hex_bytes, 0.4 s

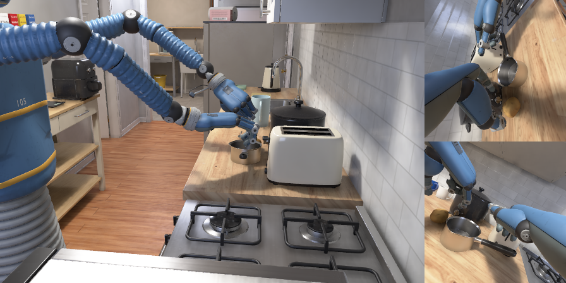R 109 467 1347, 50 86 10, 86 -50 7, 0, tips 106 152 127, 40 114 160, 9 118 169, -23 110 161. L 157 439 1602, 50 82 28, -49 0 87, 63, tips 26 -14 198, 27 -136 200, 11 -70 120, -19 -65 107. Camera 563, 0 31 95, 100 0 0

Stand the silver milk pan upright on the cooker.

904866A00808809813FFF8008008008008008008008008008008008008007FF800800800800964800800800800800800800800800800800800
